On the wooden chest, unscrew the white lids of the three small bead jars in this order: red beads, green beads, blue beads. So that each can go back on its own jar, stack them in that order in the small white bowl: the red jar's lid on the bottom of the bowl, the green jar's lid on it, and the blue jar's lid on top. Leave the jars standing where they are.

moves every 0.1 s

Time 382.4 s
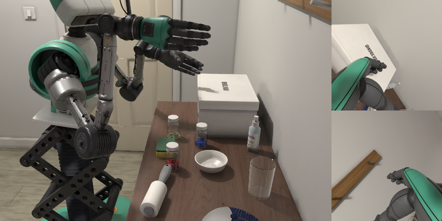C525 R518541462595515527529492405096t515488623i521606624m504606625r487607622l472604602e447619459 L522593561553513416423466446096t515512623i521394624m504394625r487393622l472396602e456646634

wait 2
Li501500500r500511501l500502501
Li502500500m501500500r500542494l502524507
Li502500500m502500500r502563467l506554496
Lr503549448l507560468
Ll505537455
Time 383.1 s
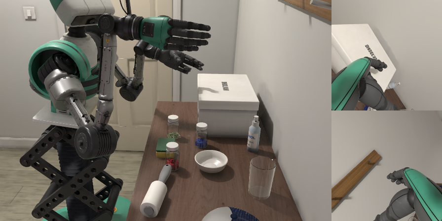C525 R518541462595515527529492405096t515488623i521606624m504606625r487607622l472604602e447619459 L522593561553513416423466446096t515512623i523395624m506394625r489458589l477452596e456646634

Ll501510466
Ll500500486
Lr500500498l500498495
Lr500500496l500499497
Ri501500500r500489501l500498501
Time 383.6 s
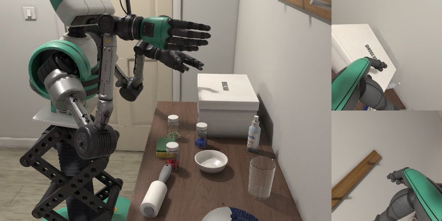C525 R518541462595515527529492405096t515488623i521606624m504606625r487607622l472604602e447619459 L522593561553513416423466446096t515512623i523394624m506394625r490460569l478461561e456646634

Ri502500500m501500500r500458494l502476507
Ri502500500m502500500r502437467l506446496
Rm502500500r503451448l507440468
Rl505463455
Rl501490466
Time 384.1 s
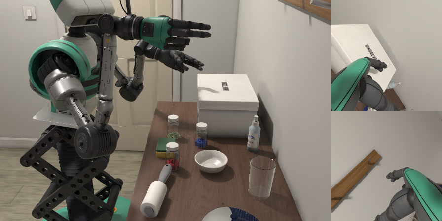C525 R518541462595515527529492405096t515488623i523606624m506606625r490540574l479538576e447619459 L522593561553513416423466446096t515512623i523394624m506394625r490460567l478461560e456646634

Rl500500486
Ri500498501r500501495l500501494 Li500502501
R502509503498499504500t500506501i500491501m500494500 L498503494502503500500t500494501i500509501m500506500
R506522508495498510500t500511501i500486501m500488500 L496509483506507500500t500489501i500514501m500512500
R509534512493497515500t500512501i501488500m500488500r500500499 L495515474510511500500t500488501i501512500m500512500
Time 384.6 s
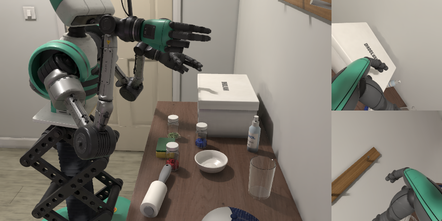C525 R519545463594521528530491405089t515494624i523596626m506600625r490541566l479539560e446620458 L522595558550516415421468448089t515506624i523404626m506400625r490460567l478461560e457646634

R510538513492497516500t500513500i501490500m500488500 L494517470511513501500t500487500i501509500m500512500
R509540514492496517500t500512500i500491500m500488500 L494518470511513500500t500495500i500504500m500505500e508495500
R508540514492496518500t500506500i500496500m500494500 L493518469510513500500t500495500i500503500m500505500e508495499
R506540514491496518500t500505500i500496500m500495500 L493521468510513499500t500495500m500502500r500499499l501500499e506496499
R504541513491496517500t500505500i500498500m500498500 L492521467509514499500t500486500i500506500m500506500r500500498l501500498e505497496
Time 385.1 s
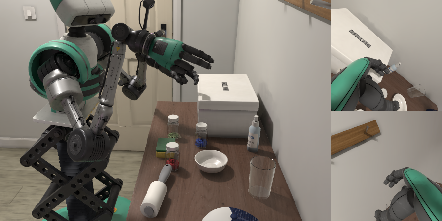C525 R523566470581551528539488409061t515509624i524584626m506585625r490540566l479539560e442622457 L518605542531532410411476461066t515494624i524413626m506412625r490460566l479461560e460644633

R501541513492496517500t501516499i499493500m500493499r500500498l500501498 L492523466509514498500t500497500i500502500m500502500r500500499l501500500e505498496
R499541513492496517500t500503500i500499500m500498500r500499500l501500500 L492524465508514498500t500503500i500499500r500500501l500500501e505498495
R497541513491496518500t500496500i500501500r500500501 L493526465508514497500r500500501l500500501e505498494
R495541513491496518500r500500501l500500501 L493528465507514497500e504498494
R492541512492497518500t500496500 L492529465506514496500
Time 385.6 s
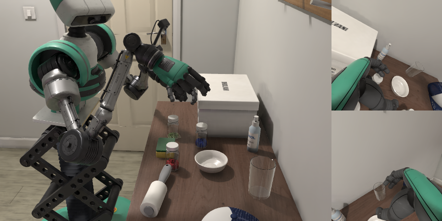C525 R521588476560576524549488414054t515512624i524582626m506582625r490540566l479539560e437622455 L513618525510544411403484481063t515492624i524414626m506414625r490460566l479461560e463643630

R490540512492497517500e487491488 L492529465505514496500
R488540511492496517500e483481481 L492530466504513495500
R485539511492496517500e482475479 L492530467503513495500
R483539510492496518500e486475482 L492531467502513495500
R482538510492496518500e490475486 L493531467501513495500
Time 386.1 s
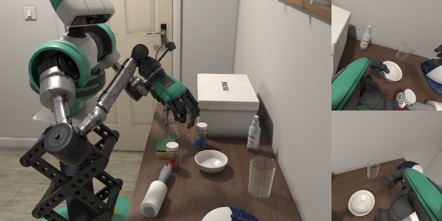C525 R513609481534593514557492418055t515511624i524582626m506582625r490540566l479539560e430614447 L508634508494550413400493503063t515492624i524414626m506414625r490460566l479461560e464642626

R482539510492496518500e495478489 L493529469500511495500
R482538510492496517500e499482493 L494523471499510495500
R484538509492496516500e503489497 L496516480499506496500
R487536507493497516500e507498502 L499506491499503498500
R492527505495498512500
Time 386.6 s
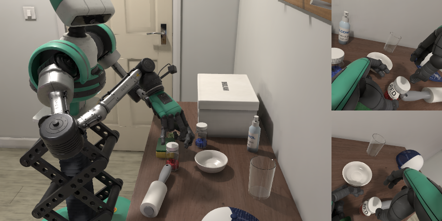C525 R504629485505600502563498423055t515511624i524582626m506582625r490540566l479539560e430607444 L505644496485550415402500517063t515492624i524414626m506414625r490460566l479461560e464642621

hold
R499502501499499501500 L500500500
hold
hold
R501504502t500502500 L498507493t500497500i500503500m501502500
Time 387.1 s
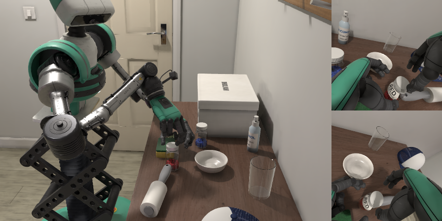C525 R503632486500600500564500423055t515511624i524582626m506582625r490540566l479539560e431608445 L505644496485550415402500518063t515492624i524414626m506414625r490460566l479461560e464642621

R502509504t500507500i500497500m500497500r500500499l500500499 L496514486t500493500m500503500r500500499l500500499
R501514505t500503500i500498500m500498500r499500500l501500500 L495516481t500498500i500501500m500502500r499500500l500501500
R501516503t500507499i500496499m500496499r500500499 L496513481t500494500i500503500m500504500l500500499
R500515502t501519497i499490499m500490498r500500498l500500498 L496509485t501481497i499510499m500510498r500499498l500499498
R500511501t499500500i500499500m500499500r500500501l500499500 L497505490t500498500i500504500m500504500r500499500l500499500
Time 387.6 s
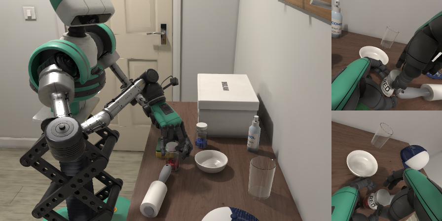C525 R503639487500600500564500423039t516522623i523576625m506576624r490540565l479539559e430610446 L503650488485550415402500518047t515482624i524420625m506421625r490460565l478461559e461644614

Rt500509499i500494500m500495500r500500499l500500499 L499502496t500491498i500506499m500506499r500500499l501500500
R500503501t500492501i501501500m500501501r500500501l500500501 Lt499507501i500499500m500499501r500500501l500500501
R500501500t500494501 Lm500498501l500501501
Rt500501500i500498500m500499500 Lt500496500i500502500m500502500
Rt501519497i499491499m500492498r500501498l501500499 Lt502476495i499512498m500511497r500500498l501500498
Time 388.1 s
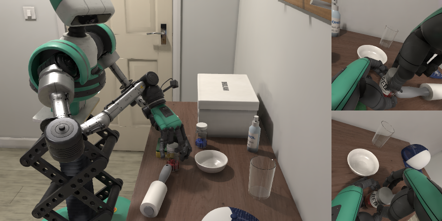C525 R503640487500600500564500423041t515519624i524575625m506576625r490540566l478539559e430611446 L503651487485550415402500518048t515484625i524422625m506421625r490460566l478461560e461644613

Rt503533490i498484497m500485495r500500497l501500497 Lt504461488i498519496m500519494r500500497
Rt504535487i498482495m500483494r500500497 Lt504460486i498519496m499520494r500500497
Rt504534486i498481495m500482494r500500497l501500497 Lr500500497l501500497
Rt505536484i498480494m499481493r500500497 Lt504461485i498520495m499520493r500500497
R500500500i497480494m499480493r500500497l501501498 Lt504460484r500500497l500500498
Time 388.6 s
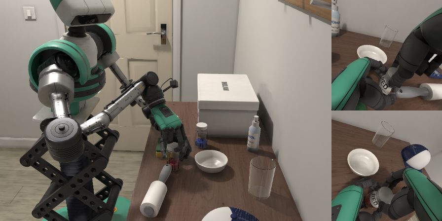C525 R503640487500600500564500424031t515527624i525572625m506574625r490540561l479539555e430611446 L503651487485550415402500518040t515479624i523425625m506423625r490460561l479461555e461644613

Rt505536484r500500497l500500498 Lr500500497l500500498
R500501500i497479494l500500498
Rr500501497l500500498 Lm500521493r500499497l500499498
hold
hold
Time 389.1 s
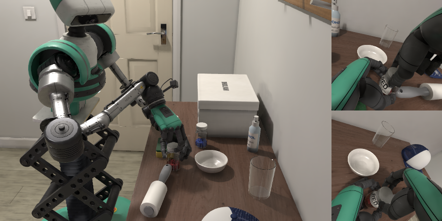C525 R503640487500600500565500424031t515527624i525572625m506574625r490541557l479540552e430611446 L503651487485550415402500518040t515479624i523424625m506423625r490459557l479460552e461644613

R500500500500490500500r499501499l500501499 L500500500r500499499l500499499
R500500500500479500500 L500501500
R499500500500473500500
R499500501500474500500r500502499l500501500 Lr499499499l500499499
R499500501500482500500
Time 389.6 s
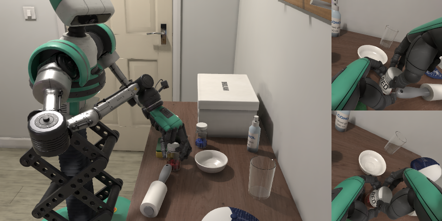C525 R503640487500600499585500447030t521527624i524573625m505571624r490542556l478541551e421602441 L503651487485550415401500517040t516479624i523425625m506424624r490458556l478459551e461644613

Rt497536484m501484494
R500500502
Rt494536484 Lt502460484m499519494r500499500
hold
R500500501501496500500t493536484
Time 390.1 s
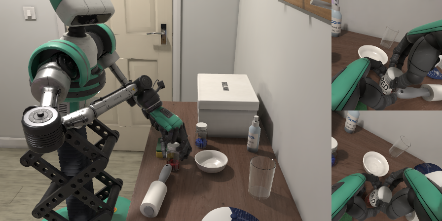C525 R503640487500600499588500452030t522527624i524573625m505571624r490543556l478541551e419600440 L503651488486550414401500517040t517480624i522425625m506424624r490457556l478458551e460644613

R500500501501491500500
R499500501500486500500t492536484 Lt501460484i500520496
R499500501500484500500
R499500501500484500500
R500500501501484500500t492536484 Lt500459484
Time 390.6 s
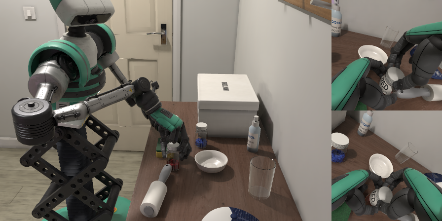C525 R503640487500600500596500471030t519527624i524573625m505572624r490543556l478541551e414592438 L503651487486550414401500516040t517480624i524425625m506424624r490457556l478458551e460644613

R500500501500484500500
R500500500500484500500t500535485i497480494m501480493
R500500500500487500500
Rt510535485i497483495
hold
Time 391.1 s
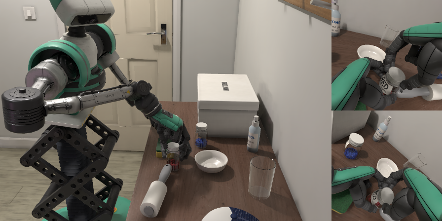C525 R503640488500600500600500493030t505527623i524570625m507575625r490543556l478541551e411584438 L503651487485550415402500517040t516480624i524425625m506424625r490457556l478458551e461644613

Rt512536485
hold
R501500500500499500500t512533487i497485496m498482494 L500500500t500463486i498518496m500517495
R500500499500491500500t511527491i497488497m499485496 L500500501t499471491i498514497m500513497
R500500499500482500500t511523493i498490498m499488497 Lt498478494i499510498m500510498
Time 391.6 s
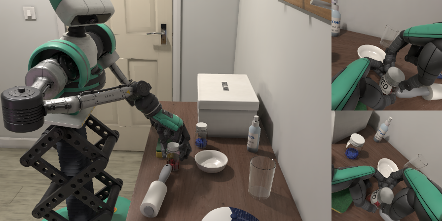C525 R503640488500600500600500494031t509526623i524570625m506574625r490543556l478541551e410583438 L503651487485550415402500518040t515479624i524425625m506423625r490457556l478458551e461644613

R500501498500471501500t508521494i498491498 Lt498482495i499509498m500509498
R500500499500463501500t505519495m500490497 Lt498484496i500508499
R501500499500458500500t501520494i498489497m500490497 L501500500t498482496i500509499
R501500500501456499500t500524492i498487497m500489497 Lt500474493i499512498m500513497
R501500500501455500500t501528490i498485496m500488496 Lt501469491i498515497m500515496
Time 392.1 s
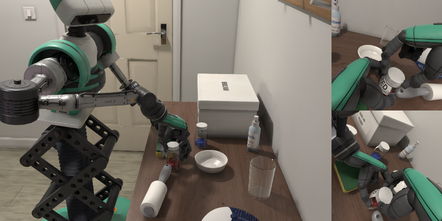C525 R503640487500600499583501556032t517525624i523572625m506573625r490543556l478541551e409580438 L503651488485550415402500517041t514480624i524425625m506423625r490457556l478458551e461644613

R500500500500451500500t501532488i498483496m500485495 Lt501467489m500516495
R500500501500447500500t502533487i498482495 Lt501465489i498518496m499519495
R500500501500444500500e543552512 Lm499518495
R500500501500444500500t501532487i498483495 Lt502466489i499517496
R501500501499443501500t501531488m501486495 Lt502468491i499515497m500516496
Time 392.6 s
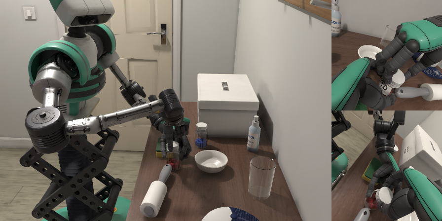C525 R503640487501600500509500600031t516526624i523572625m505573625r490543556l478541551e425602441 L503651488485550415401500517041t513481624i524426625m507424625r490457556l478458551e461644613

R500500501499446501500t500525492i499487497m501489497 Lt502471492i499513498m500514497
R500499502499463501500t500510498i499495499m500496499 Lt502473493i499512498m499513497
R499500502499483501500t501500500i500501500m499500500 Lt501475494i499510498m499511497
R499500501t501499500i500502500m499501500 Lt501477494i499509498
Ri500502500m500502500 Lt501478495m500510497
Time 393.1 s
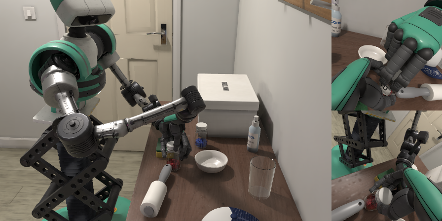C525 R503640487500600500458500591036t517522624i524573625m505573625r490543556l478541551e439609448 L503651488485550415402500517041t514481624i524426625m507424625r490457556l478458551e461644613

Rt500500499i500503500m500503500
Rt499496500i500505500m500505500r500499501l500500501 Lt502474494i499511498m499512497
R500500500500500500500t499492500i500505500m501505500r500498504 Lt502472493i498512498m499513497
Rt498492500i500502500m501502500r500499503l501498505 Lt503471492i498513497m499514496
Rt499496500r500499506l500499503
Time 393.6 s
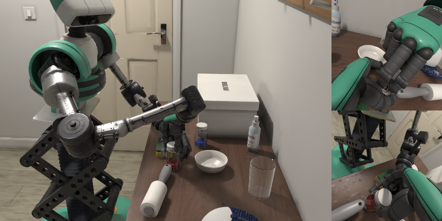C525 R503640487500600500458500591049t516515624i524579625m506579625r490542559l478541553e439609448 L503651488485550415402500518041t514481624i524425625m507424625r490457556l478458551e461644613

R500500500500502500500t499500500r500499505l501498504
R500500500500519500500r500500504l501498503
R499500499500540500500r500500502l501499503
R499499499500553500500i500501500r500500502e451474476 L499500500
R499499500501556500500
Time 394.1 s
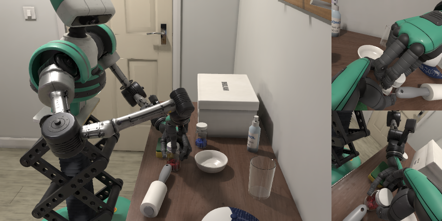C525 R503640487500600499501501600048t515515624i524578625m506578625r490541565l479538558e428604443 L503651488485550415402500518041t515481624i524425625m506424625r490457556l478458551e461644613

R499499500501556499500l500501501
R500499501501556499500
R500499501501553499500l500500501
R500499501501548499500
R500499501501545499500
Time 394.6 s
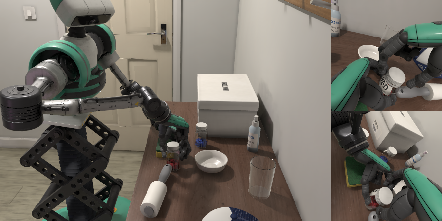C525 R503640487499600499580501560049t515515624i524579625m506578625r490541566l479539560e409581438 L503651488485550415402500518041t515481624i524425625m506424625r490457556l478458551e461644613

R499500501500544500500
R500500501500544500500
R500500501500547499500
R501499500500552499500t500502500i500499500m500499500
R501499499500556499500t500504500e535567507
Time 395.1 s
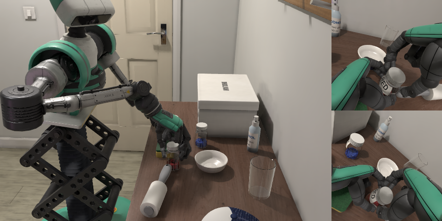C525 R503640487499600500599501485048t515515624i524579625m506578625r490541566l479539560e411586438 L503651488485550415402500518041t515481624i524425625m506424625r490457556l478458551e461644613

R501499499500555499500t500501500
R501498501499539500500t500504500i500498500m500498500
R500499502499519501500t500499500i500499500m500499500
hold
Rt500501500i500499500m500499500
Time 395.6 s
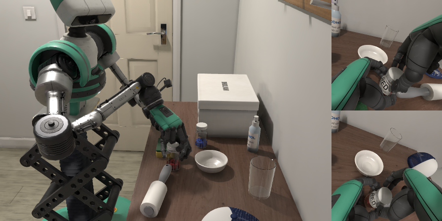C525 R503640487500600501576500435045t515517624i524577625m506576625r490541566l479539560e425607443 L503651488485550415402500518041t515481624i524425625m506424625r490457556l478458551e461644613

R499500499t500504500i500496500m500496500
Rm500496500
R500500500t500504500i500496500m500496500
Rt500503500i500496500m500496500
Ri500499500m500499500
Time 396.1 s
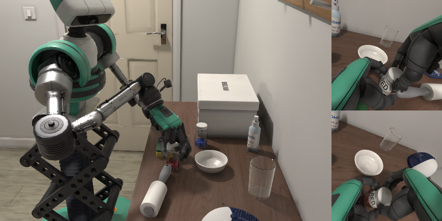C525 R503640487500600500576500435036t515521624i524573625m506572625r490541566l479539560e425607443 L503651488485550415402500518041t515481624i524426625m506424625r490457556l478458551e461644613

Rt501518496i499492499m500492498r500500499l500501498
Rt503533489i498484496m500485494r500500497l501500497
R500500500500498500500t504535487i498481495m500482493l501500497 Lt502472493m499513497
R500500500500482500500t504532488i498481495r500500497l501500497
R500499500499462500500t503529490i498483496m499484495r500500497
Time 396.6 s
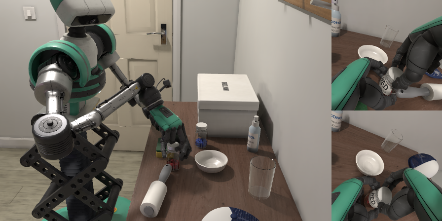C525 R503640487500600500578500437031t515525624i524572625m506571625r490541563l479539557e422604442 L503651488485550415402500518041t515481624i523425625m506424625r490457556l478458551e461644613

R499499500499448500500t502525492i498486497m499487496l500500498
R498500501500444501500t501521494i498488498m500489497r500500497l500500498
R499500501501447501500t501516496i498491498m501491498l500501498
R500500501502451500500t500512497i499492498m501493498r500501497l500501498
R500500500502454499500t500510498i499493499m500494498l500501498 Lt502473493i499512498m500512497
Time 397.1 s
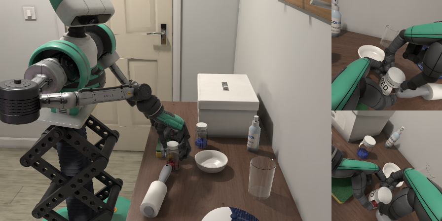C525 R503640487499600499597501526033t516524624i524572625m506571625r490541558l479540553e408578438 L503651488485550415402500517041t515481625i523426625m506424625r490457556l478458551e461644613

R500500500501455499500t500510498
R500499500501455500500t500513497i499492499m500493498r499501499l500501499
R501499500500452500500t501515497i499491498m500492498
R501499500500447500500r500501499e532556506
R500499500500444500500i499492498r500501499 Lt502474493i499511498m500511497
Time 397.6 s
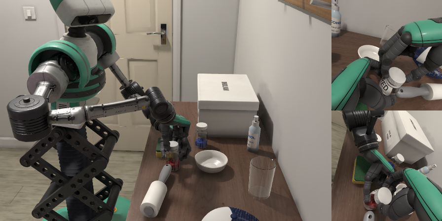C525 R503640487500600500548500588033t515523624i524571625m506570625r490542557l478541551e415593438 L503651488485550415402500517041t515481625i523426625m506424625r490457556l478458551e461644613

R500499501500443500500
R500500501499444500500t501514497i499493499m500494498
R500500501499445500500
R500499500499461501500t501514497i499494499
R500499500499482501500t501513497
